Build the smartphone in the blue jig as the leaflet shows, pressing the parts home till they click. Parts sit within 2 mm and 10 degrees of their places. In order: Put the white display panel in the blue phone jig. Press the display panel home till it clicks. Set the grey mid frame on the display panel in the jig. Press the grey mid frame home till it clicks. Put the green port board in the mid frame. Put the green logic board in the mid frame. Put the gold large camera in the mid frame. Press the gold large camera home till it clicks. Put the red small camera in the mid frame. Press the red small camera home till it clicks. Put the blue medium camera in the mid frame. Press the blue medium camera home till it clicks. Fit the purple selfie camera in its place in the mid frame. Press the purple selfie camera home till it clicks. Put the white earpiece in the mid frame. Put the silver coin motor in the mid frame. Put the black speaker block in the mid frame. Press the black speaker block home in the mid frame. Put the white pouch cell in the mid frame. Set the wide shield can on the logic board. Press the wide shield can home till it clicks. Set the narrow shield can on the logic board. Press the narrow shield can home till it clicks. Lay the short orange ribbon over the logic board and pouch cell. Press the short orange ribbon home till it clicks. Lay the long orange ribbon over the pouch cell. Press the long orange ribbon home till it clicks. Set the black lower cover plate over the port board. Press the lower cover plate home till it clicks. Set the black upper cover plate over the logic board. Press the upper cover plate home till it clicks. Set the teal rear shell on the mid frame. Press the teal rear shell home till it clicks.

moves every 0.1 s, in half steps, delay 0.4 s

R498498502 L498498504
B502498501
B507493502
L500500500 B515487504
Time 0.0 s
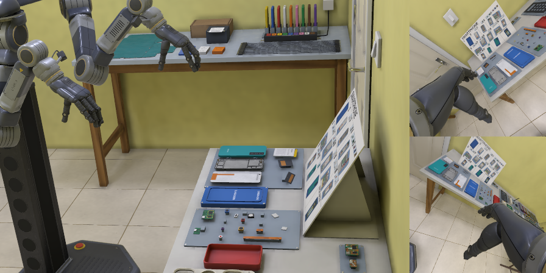C524 R396661667500600500595500469096t515488623i521606624m504606625r487607622l472604602e328673682 L467643720500600500405500531096t515512623i521394624m504394625r487393622l472396602e392647744

B522480506
B529474508
B535469510
R500502498 B540465511
B543461512
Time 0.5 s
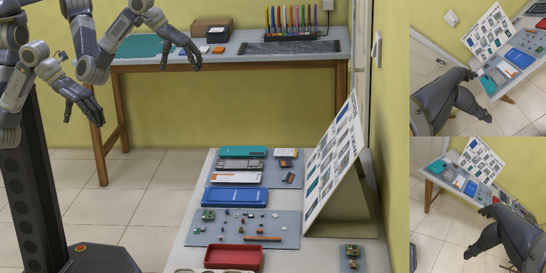C524 R401661662500600499595500470096t515488623i521606624m504606625r487607622l472604602e333673675 L471643716500600500405500530096t515512623i521394624m504394625r487393622l472396602e396647738

B546458514
B549456515
B550455514
B550455514
B549456514
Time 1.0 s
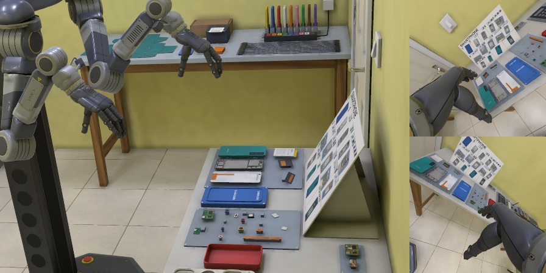C524 R420661638500600500597500474096t515488623i521606624m504606625r487607622l472604602e352673649 L488643695500600500403500526096t515512623i521394624m504394625r487393622l472396602e412647715

B547458514
B544461512
B540465511
B534470510
B528475508
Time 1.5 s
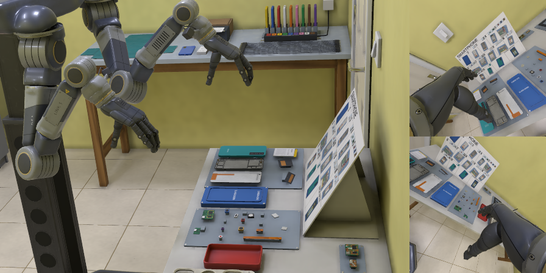C524 R446662611500600500598500480096t515488623i521606624m504606625r487607622l472604602e376673618 L510643671500600500402500521096t515512623i521394624m504394625r487393622l472396602e433647687

B522480506
B515486505
B508492503
hold
hold
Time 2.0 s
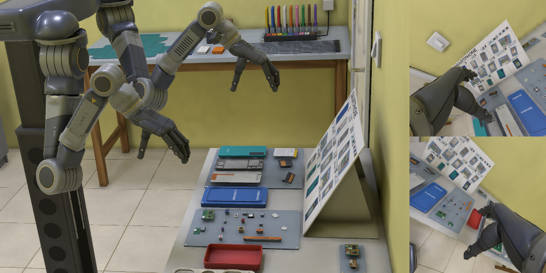C524 R463661594500600500599500483096t515488623i521606624m504606625r487607622l472604602e393673600 L525643657500600500401500517096t515512623i521394624m504394625r487393622l472396602e447647670

R498498504
hold
hold
hold
hold
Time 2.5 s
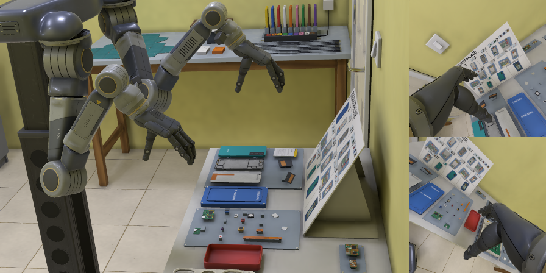C524 R464661593500600500599500483096t515488623i521606624m504606625r487607622l472604602e395673597 L526643656500600500401500517096t515512623i521394624m504394625r487393622l472396602e449647668

hold
hold
hold
R500500502500498500500
R502502504498492502500
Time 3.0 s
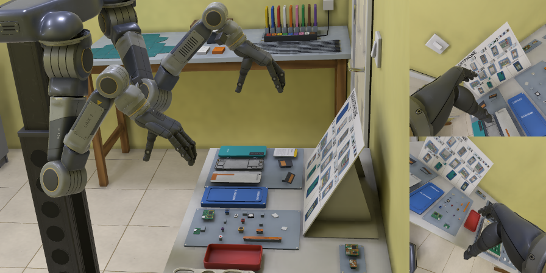C524 R465661592500600500599500483096t515488623i521606624m504606625r487607622l472604602e395673597 L527643655500600500401500517096t515512623i521394624m504394625r487393622l472396602e449647668

R506504508496482504500
R510508514494468504500e495488466
R511512518492454506500e494480454
R511516520492444508500e496474442
R511516524494438508500e498466432
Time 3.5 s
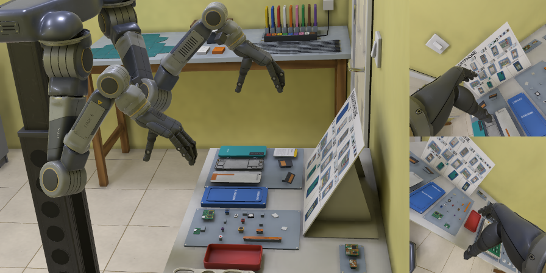C524 R466662593498600499600501490096t515488623i521606624m504606625r487607622l472604602e396672595 L527643655500600500401500517096t515512623i521394624m504394625r487393622l472396602e449647668

R509518524496432510500e503458426
R507516522498428508500e505448424
R505512520500430506500e509440422
R503506518504434506500e515434424
R504500514508438506500e520428429
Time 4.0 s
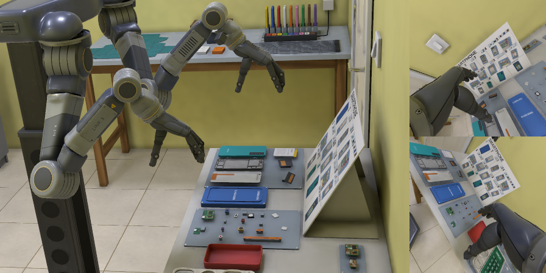C524 R469667598494599490590510543096t515488623i521606624m504606625r487607622l472604602e395664578 L527643655500600500401500517096t515512623i521394624m504394625r487393622l472396602e449647668

R506492508510444502500e522426437
R510486506512452500500e524426445
R512482504512460498500e526428453
R514478502512468498500e523432461
R514476502512476496500e521440471
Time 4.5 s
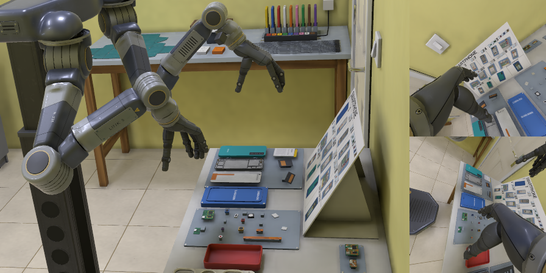C524 R471668602495599490547511587096t515488623i521606624m504606625r487607622l472604602e399645558 L527643655500600500401500517096t515512623i521394624m504394625r487393622l472396602e449647668

R514478500510482496500e517454481
R512482500506488496500e514464486
R508488502504494496500e510474492
R504494502
hold
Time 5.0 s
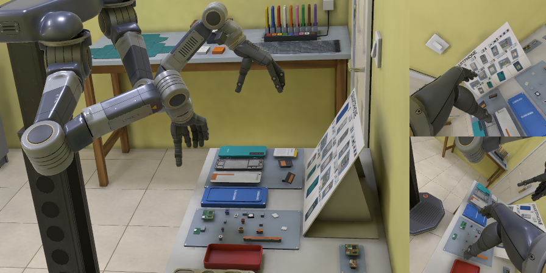C524 R476662602499600500520500598096t515488623i521606624m504606625r487607622l472604602e405628548 L527643655500600500401500517096t515512623i521394624m504394625r487393622l472396602e449647668

R498498504500500500500
hold
hold
hold
hold
R496498504
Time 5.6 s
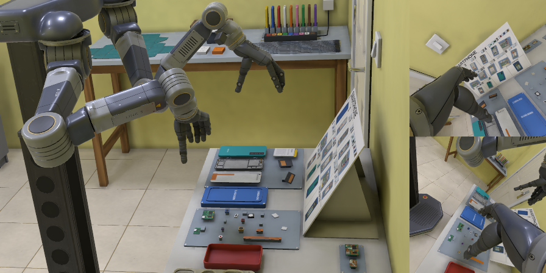C524 R477661602501600502517498598096t515488623i521606624m504606625r487607622l472604602e406624547 L527643655500600500401500517096t515512623i521394624m504394625r487393622l472396602e449647668

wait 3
L500498502
L502492502498502498500
L506484500498506494500e514500506
L512474498498508492500e522500511
L518466499496512488500e530498513
L524456499495516484500e535496517
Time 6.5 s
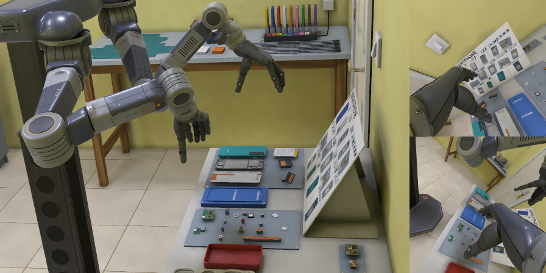C524 R477661602501600502517498598096t515488623i521606624m504606625r487607622l472604602e406625547 L527643655500600500401500517096t515512623i521394624m504394625r487393622l472396602e449647668

L526448497497520480500e543496526
L526440497497522478500e549496532
L524438497499526476500e553494538
L520438497503530474500e556494546
L516440499507534472500e558494554
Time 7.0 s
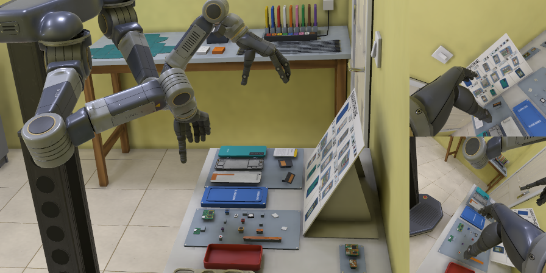C524 R477661602501600502518498598096t515488623i521606624m504606625r487607622l472604602e406625547 L533634654511599497405511528096t515512623i521394624m504394625r487393622l472396602e458646672

L512446500511536472500e558492562
L506454500513536474500e558490572
L500468502517538477500e555490580
L494486504523540481500e549490588
L488502508525542485500e543488594
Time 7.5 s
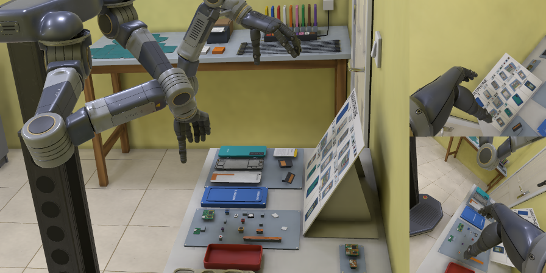C524 R477661602501600502518498598096t515488623i521606624m504606625r487607622l472604602e406625547 L540617652533594494422531554096t515512623i521394624m504394625r487393622l472396602e473644686

L484520513526542489500e535488599
L481540519528540495500e527486601
L477554527530540501500e516484603
L473568537530538509500e508484602
L468578547528534515500e500484602
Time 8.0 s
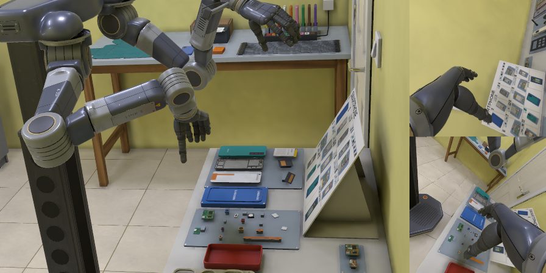C524 R477661602501600502517498598096t515488623i521606624m504606625r487607622l472604602e406625547 L540613653549587498454528584096t515512623i521394624m504394625r487393622l472396602e486641710

L464582553523530521500e493484600
L458582559519528525500e483486593
L454580560517524527500e479484585
L452574562513520528500e475484577
L452566560511516530500e474484569
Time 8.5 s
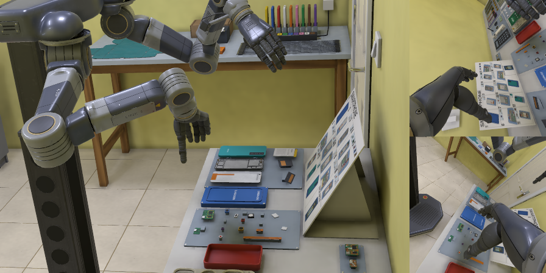C524 R477661602501600502518498598096t515488623i521606624m504606625r487607622l472604602e406625547 L533631662544590506486501599096t515512623i521394624m504394625r487393622l472396602e488637738

L452558554507512528500e472488559
L454548548503510526500e472490551
L459540543501508524500e477488541
L465530535501504520500e481488531
L473522527501502516500e485492524
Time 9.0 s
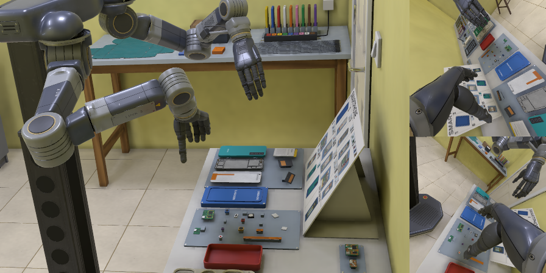C524 R477661603501600502517498598096t515488623i521606624m504606625r487607622l472604602e406625547 L520652679522597512508486599096t515512623i521394624m504394625r487393622l472396602e480633759

L479514517500502512500e492494514
L488506510
L496500504500500502500
hold
hold
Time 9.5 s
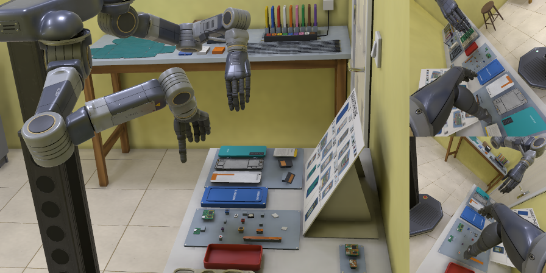C524 R477661603501600502518498598096t515488623i521606624m504606625r487607622l472604602e406625547 L510661688504599512516488598096t515512623i521394624m504394625r487393622l472396602e475631768

hold
hold
hold
L496498502
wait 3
R498502502 L498502502
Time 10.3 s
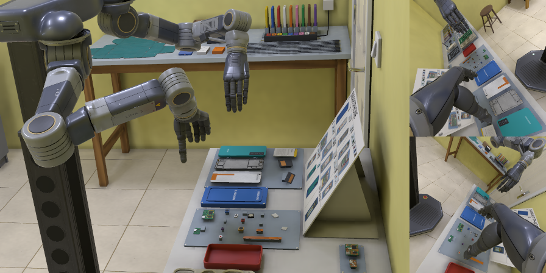C524 R477661603500600502517498598096t515488623i521606624m504606625r487607622l472604602e406625547 L509662689502599512516488598096t515512623i521394624m504394625r487393622l472396602e474631768

R498510502e504510500 L498512502e502510500
R498522502e504522498 L498524502e502522500
R498534500e504534498 L498532500e502534498
R498542500e502542500 L498542500e500542498
R498552500e502548502 L498552500e498548498
R498550502e502548502 L498550502e498548498
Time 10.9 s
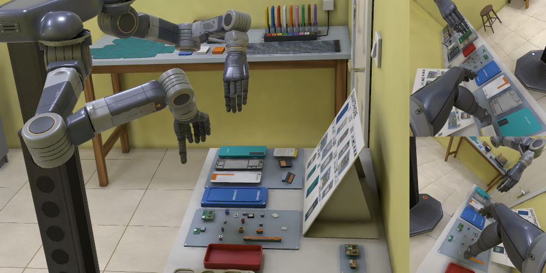C524 R477663603500600502517498598096t515488623i521606624m504606625r487607622l472604602e406627547 L509664689502599512516488598096t515512623i521394624m504394625r487393622l472396602e474634769

R498542502e502544500 L498542502e500544498
R498538502e504540500 L498538502e502540498
R498538500e504540500 L498538502e502540498
R498540500e504540500 L498540500e502540498
R498540500e502542500 L498542500e502540498
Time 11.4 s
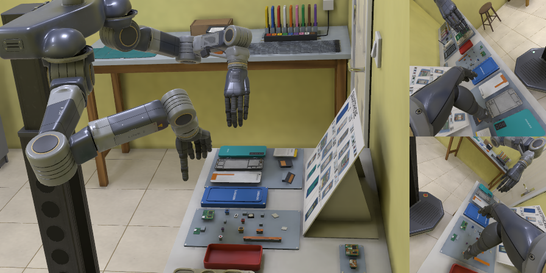C524 R477676603500600502518498598096t515488623i521606624m504606625r487607622l472604602e406640547 L509676689502599512516488598096t515512623i521394624m504394625r487393622l472396602e474646768

R498540502e504542500 L498540502e502540498
R498540502e504542500 L498538502e502542498
R498542502e504542500 L498540502e502542498
R498542500e502542500 L498542500e502542498
R498540500e504540500 L498540500e502542498
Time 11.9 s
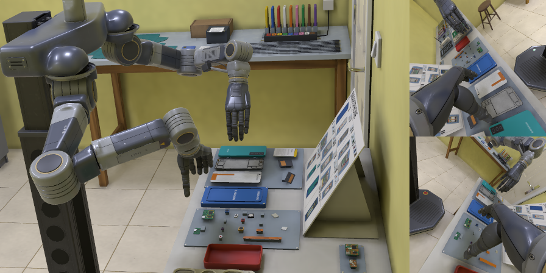C524 R477687603500600502518498598096t515488623i521606624m504606625r487607622l472604602e406651547 L509688689502599512516488598096t515512623i521394624m504394625r487393622l472396602e474657768

R498540502e504542500 L498542500e500542498
R498538502e504540500 L498540502e500540500
R498534502e504538498 L498534502e502536500
R498524500e506532498 L498524502e506532498
R498514500 L498514500
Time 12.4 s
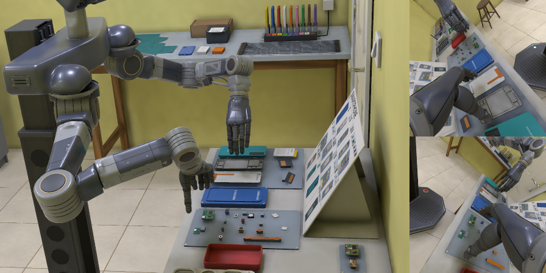C524 R477699603500600502518498598096t515488623i521606624m504606625r487607622l472604602e406663547 L509699689502599512516488598096t515512623i521394624m504394625r487393622l472396602e474669768

L498504500
hold
hold
hold
hold
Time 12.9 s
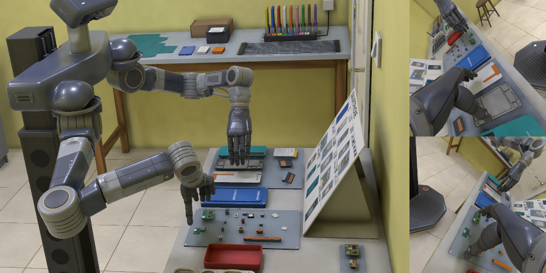C524 R477706603501600502517498598096t515488623i521606624m504606625r487607622l472604602e406669547 L509706689502599512516488598096t515512623i521394624m504394625r487393622l472396602e474676768

Lr500501500
Li501500500m501500500r500518501l500505503
R498498502 Li502500500r500547490l503533506
Li502500500m502500500r502562461l507560489
Lr503543450l507556460
Lr502517459l502528455
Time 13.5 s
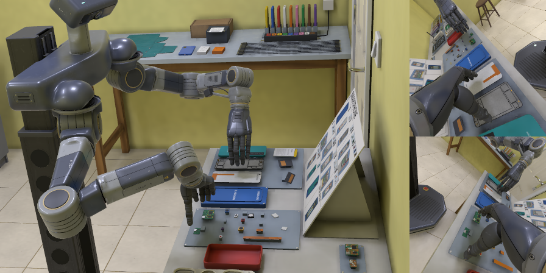C524 R477706603500600502518498598096t515488623i521606624m504606625r487607622l472604602e406669547 L509707689502599512516488598096t515512623i521394624m504394625r487398622l472397603e474676768

Ll501504470
Ll500499490
Lt500497501i500506501m500503500r500500497l501500496
L498502502t500489501i500508501m500512500
L498506502t500489501i501507501
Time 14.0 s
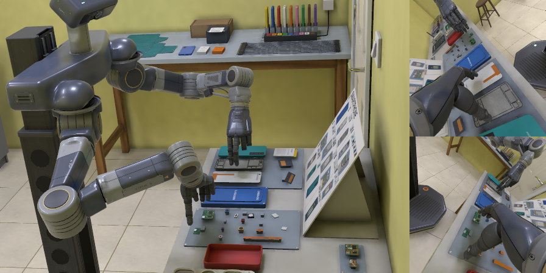C524 R477706603500600502517498598096t515488623i521606624m504606625r487607622l472604602e406669547 L509707689502599512516488598096t515512623i523394624m506394625r490460569l478461564e474676768

L498508500t500494500i501505500m500505500
L498508500t500498500i500502500m500502500
L498506500t500485501i499509501m500508500r500500498l500500498
L500504502t500496500i500501500m500502500r500499500l500500499
L500504502t500502500r500500501l500500501
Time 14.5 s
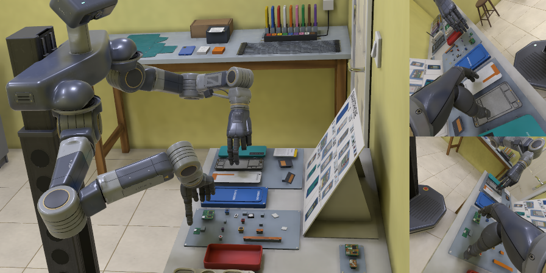C524 R477706603500600502517498598096t515488623i521606624m504606625r487607622l472604602e406669547 L509708689502599512516488598082t515501624i524404626m506405625r490460566l479461560e474676768

Lr500500501l500500501
L498502500
hold
hold
L498498502
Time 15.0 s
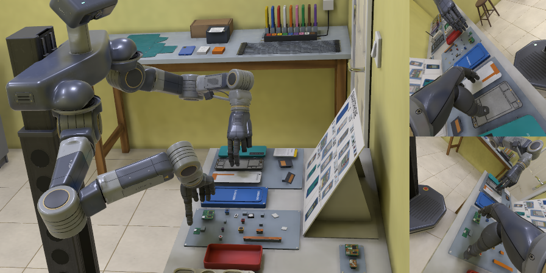C524 R477706603500600502517498598096t515488623i521606624m504606625r487607622l472604602e406669547 L509709689502599512516488598077t515499625i524406626m506407625r490460566l479461560e474677768

hold
Ri499500500m500495500r500499500
Ri497500500m500471496r500482501l500495503
Ri495500500m501447477r501452490l503467506
Rm502448460r502438461l507440489
Ri497500500m502470456r502457450l507444460
Rm501490472r501484462l502472455
Rm500499489r501498481
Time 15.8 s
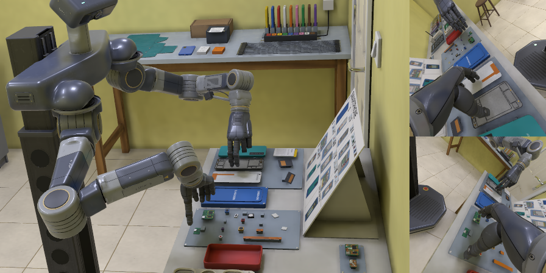C524 R477706603500600502517498598093t515488623i519606624m504586623r488594623l472601604e406669547 L509709689502599512516488598079t515500625i524406626m506407625r490460566l479461560e473677768

Rm500499497l501500492
Rr500500496l501500496 L498500500
Rr500500498 L498508498
L500516496
Rl500500499 L500520494
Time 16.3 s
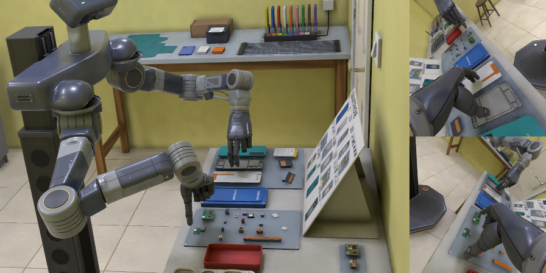C524 R477706603501600502518498598072t515488623i515605624m506544575r490540569l478539563e406669547 L509709689502599512516488598079t515500625i524406626m506407625r490460566l479461560e473677768

L500518494
L500516494
L500516496
L498514496
L498510496
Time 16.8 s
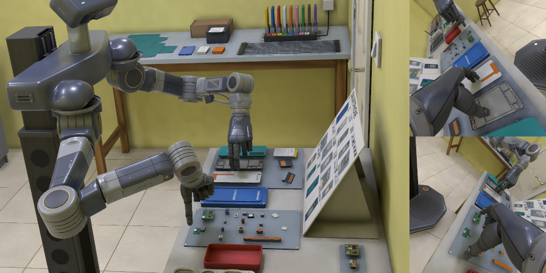C524 R477706603500600502517498598072t515488623i515605624m506543575r490540566l479539560e406669547 L509713688502599512516488598079t515500625i524406626m506407625r490460566l479461560e473679767

L498508498
L500508498
L498506496
L498506492502500500500m500498501
L496506490m500497501
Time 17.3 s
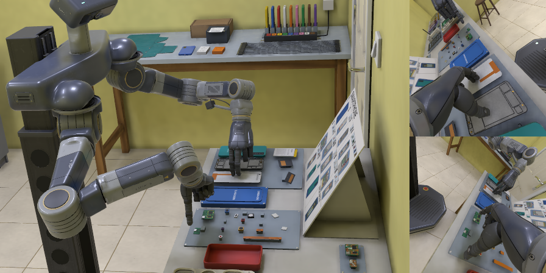C524 R477706603501600502517498598072t515488623i515605624m506543575r490540566l479539560e406669547 L509717686502599512516488598078t515500625i524406626m506407625r490460566l479461560e473681766

L496506490m500496501
hold
Lm500495501
L498506502
Lm500495501
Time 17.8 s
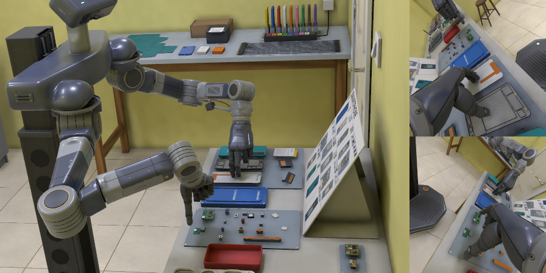C524 R477706603500600502517498598072t515488623i515605624m506543575r490540566l479539560e406669547 L509717684502599511516489598077t515500625i524406626m506409625r490460566l479461560e474681765

hold
L498500502m500494501
L498494500i500501500m500496501
L494496490498500500500m500497500e508494496
L491500478492500502500m500501500
L489502474490500502500
L491504472488500502500m500502500
